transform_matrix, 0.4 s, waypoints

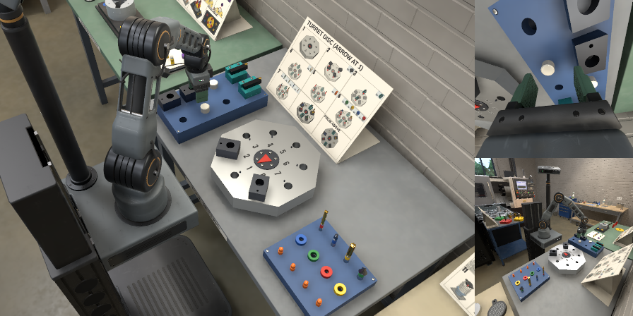R 388 275 134, 0 -1 -100, 17 98 -1, 64. Base. Camera -91 -718 1153, 34 52 -78, 85 -52 2
matrix: -0.985 0.173 -0.004 0.388 0.173 0.985 -0.005 0.275 0.003 -0.006 -1.000 0.134; gripper: 0.064
base: 0.000 0.000 0.000

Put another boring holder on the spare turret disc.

matrix: -1.000 0.006 0.000 0.394 0.006 1.000 -0.004 0.341 -0.001 -0.004 -1.000 0.118
